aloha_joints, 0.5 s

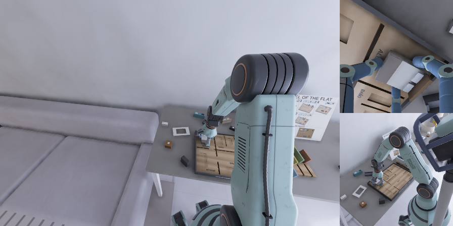R joints 26 26 119 6 27 -3, 364 -195 35, 1 -2 -100, 88 -48 2, 62, tips 0 -35 146, 35 20 147, -36 20 147. Torso joints 260. Base. Camera 50 181 692, 67 -26 -69, -36 -93 0
[0.455, 0.451, 2.068, 0.112, 0.466, -0.045, 0.43, 0.000, -0.035, 0.146, 0.035, 0.020, 0.147, -0.036, 0.020, 0.147, 0.260, 0.000, 0.000, 0.000]

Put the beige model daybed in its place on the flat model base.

[0.459, 0.403, 2.067, 0.100, 0.515, -0.037, 0.51, 0.000, -0.044, 0.146, 0.038, 0.022, 0.147, -0.039, 0.023, 0.147, 0.260, 0.000, 0.000, 0.000]
